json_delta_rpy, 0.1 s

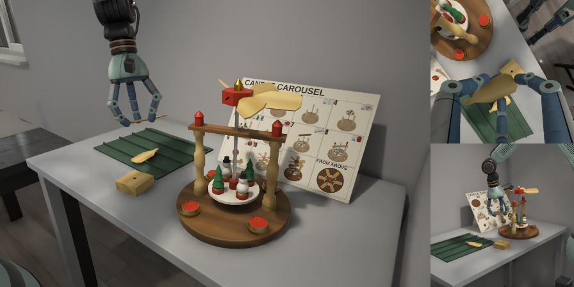R 405 143 189, -8 -24 -97, -42 89 -18, 49, tips 0 -33 146, 28 16 146, -29 15 146. Base. Camera -17 -358 399, 77 50 -40, 55 -84 1

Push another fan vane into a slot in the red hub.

{"arm": {"position": {"x": -8.3, "y": -21.3, "z": 14.5}, "rotation": {"roll": -1.9, "pitch": 0.4, "yaw": -1.1}, "grip": 0.24}}
